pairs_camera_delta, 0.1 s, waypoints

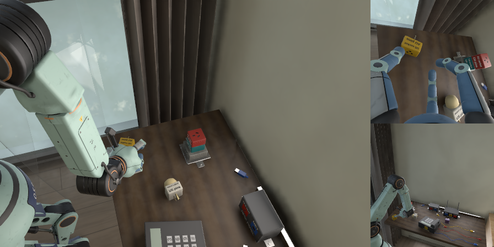R -149 86 908, 20 -16 97, 97 18 -17, 53, tips 0 -69 147, 15 8 147, -15 9 146. Base. Camera 847, 4 -63 -78

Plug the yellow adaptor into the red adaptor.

position x=-19 y=+1 z=+11 rotation rx=-4.1 ry=-7.5 rz=-3.6 grip=+1 index index_x=+0 index_y=+0 index_z=+0 middle middle_x=+0 middle_y=+1 middle_z=+0 | base forward=+0 left=-1 turn_left=+0.0
